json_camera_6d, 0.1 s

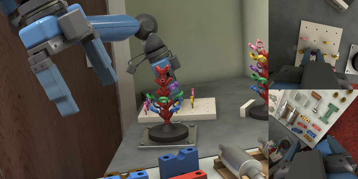R -68 2 600, 44 87 21, -49 43 -76, 94. L 127 22 1154, 44 89 15, -18 25 -95, 22. Base. Camera 350, -11 -97 -24
{"right": {"position": [-0.068, 0.002, 0.600], "rotation": [0.752, -0.234, -0.617, -0.489, 0.431, -0.759], "gripper": 0.094}, "left": {"position": [0.127, 0.022, 1.154], "rotation": [0.882, -0.389, -0.265, -0.175, 0.251, -0.952], "gripper": 0.022}, "base": [0.000, 0.000, 0.000]}

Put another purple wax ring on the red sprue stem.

{"right": {"position": [-0.068, 0.002, 0.599], "rotation": [0.752, -0.234, -0.617, -0.489, 0.431, -0.759], "gripper": 0.094}, "left": {"position": [0.126, 0.013, 1.152], "rotation": [0.882, -0.388, -0.266, -0.176, 0.252, -0.952], "gripper": 0.021}, "base": [0.000, 0.000, 0.000]}
